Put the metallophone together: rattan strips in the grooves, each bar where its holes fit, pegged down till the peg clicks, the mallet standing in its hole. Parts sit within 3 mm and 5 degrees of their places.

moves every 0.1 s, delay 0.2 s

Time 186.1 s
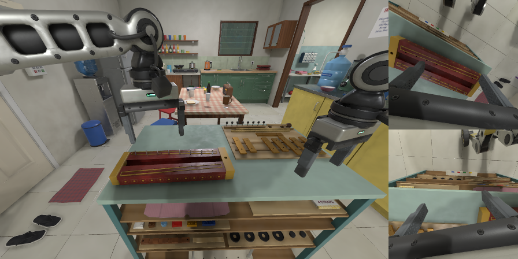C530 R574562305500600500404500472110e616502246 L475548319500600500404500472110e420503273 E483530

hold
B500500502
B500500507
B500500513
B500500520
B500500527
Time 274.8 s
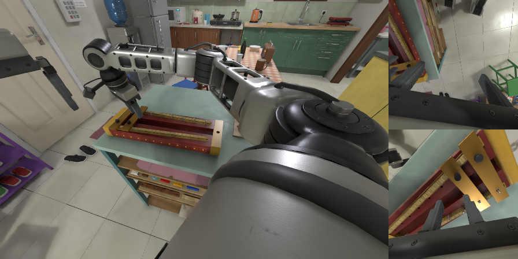C544 R445580351510599512424499565040e509532342 L426540292500600500436500423110e407496224 E449544

R549502518498498501500
R549502518498498500500
R549501518499497500500
R550502516499497501500
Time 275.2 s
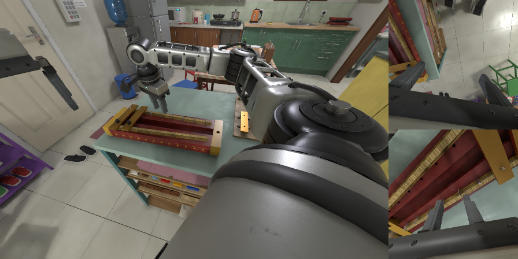C544 R467580359507599510421500562040e532533346 L426540292500600500436500423110e407496224 E449544

R551502515498497501500
R551501514498497501500
R550502512498497501500
R551502510498497500500
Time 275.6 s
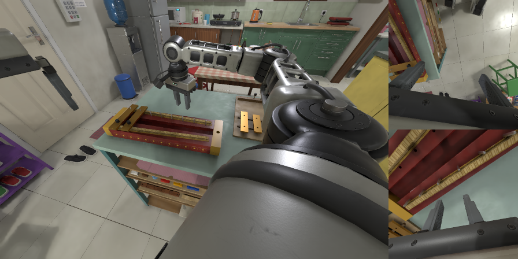C544 R490581366505600508418499558040e553533342 L426540292500600500436500423110e406496224 E449544

R551501509498497500500
R551501508498497501500
R552502506498497501500
R553502504498498501500
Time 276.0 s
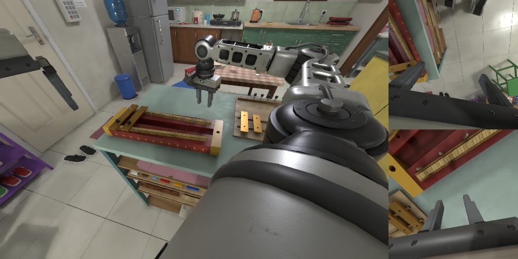C544 R512582370503600505416500554040e572531334 L426540292500600500436500423110e407496224 E449544

R552502502498498501500e529495473
R552502501498497501500e525497473
R552502499498496501500e523497472
R553502497498497500500e520496473
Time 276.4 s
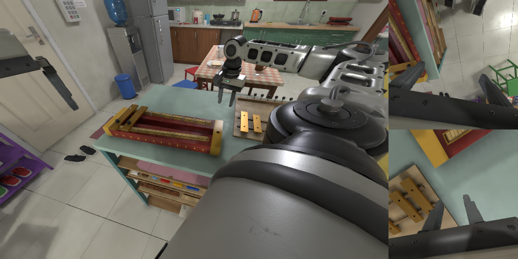C544 R536583372501600503413500550040e586528322 L426540292500600500436500423110e407497224 E449544

R552501496498497500500e518498473
R552501495498497501500
R552502492498497501500
R551502490498497500500
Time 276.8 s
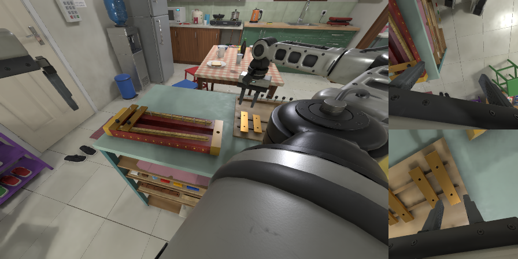C544 R559583370500600500411500545040e595527309 L426540292500600500436500423110e407496224 E449544

R551502489498497500500
R551501488498497501500e509502478
R551501486498497501500
R550502484498497500500
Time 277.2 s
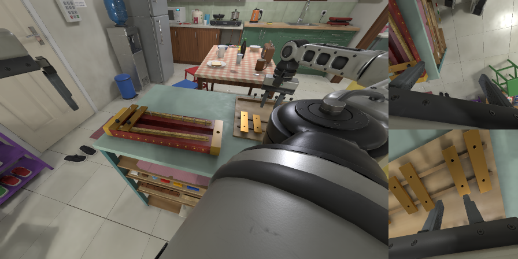C544 R582584365498600497409500541040e600525299 L426540292500600500436500423110e407497224 E449544

R550502482498496500500
R549502481498496500500
R549502480498497500500
R548501479498497500500
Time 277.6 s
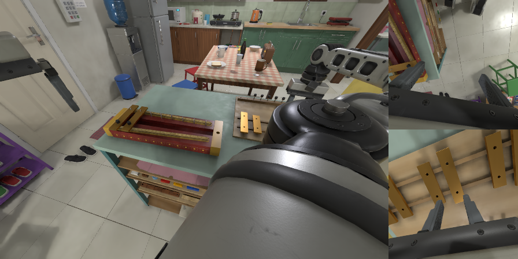C544 R605585358497600494407499536040e603526290 L426541292500600500436500423110e406497224 E449544

R547501478498497500500
R547501476498497500500
R547502475498497500500
R547503476498497500500
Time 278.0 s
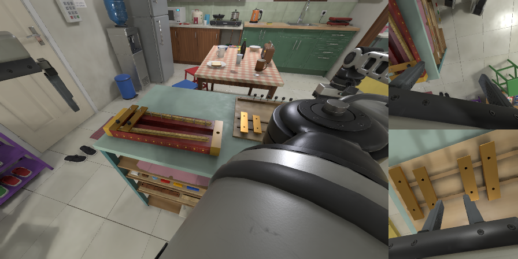C544 R626586348496599491405500532040e604526286 L426541292500600500436500423110e406497224 E449544

R544505478498497500500
R539509480498497500500
R526513487
R512514494
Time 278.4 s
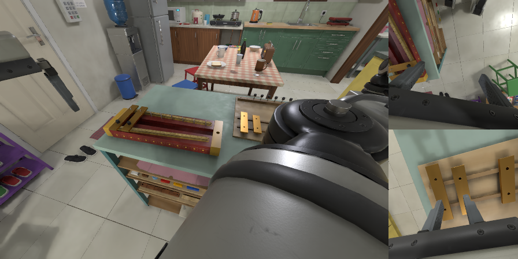C544 R646588337496599487404499528040e604528287 L426541292500600500436500423110e406497224 E449544

R504509499
hold
hold
hold
